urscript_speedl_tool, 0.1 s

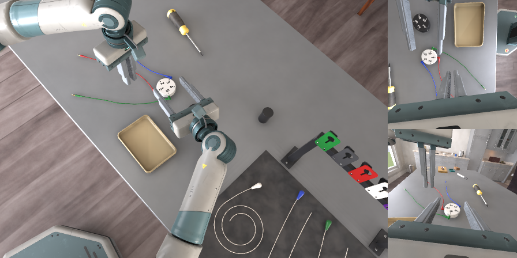R 5 789 440, -48 33 81, 86 0 51, 76. L -111 766 453, 4 100 -5, -68 -1 -73, 10. Camera 853, 9 93 37, 100 -10 0

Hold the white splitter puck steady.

speedl(in_tool([-0.010, 0.012, 0.061, 0.00, 0.00, 0.00]), a=5) # right
rq_move(104) # right
speedl(in_tool([0.009, -0.006, 0.015, -0.07, -0.06, 0.11]), a=5) # left
rq_move(234) # left
